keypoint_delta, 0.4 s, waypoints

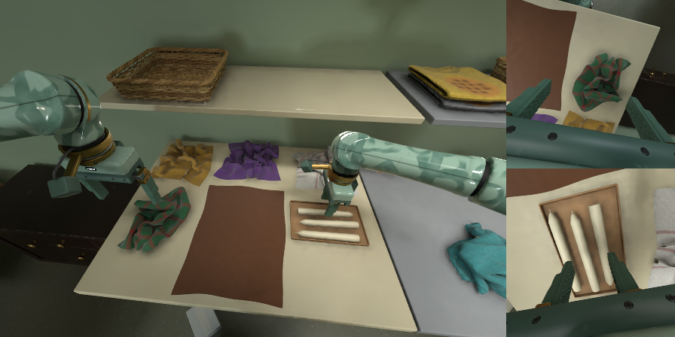R 218 492 330, 0 100 -1, 9 1 100, 49. L -266 342 253, 0 100 1, -99 0 11, 110. Base. Head 6 46. Camera 1407, 0 72 70, 100 0 0

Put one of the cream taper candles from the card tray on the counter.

R512530516501501522499499486 L500500501500499497500499500 B500500500
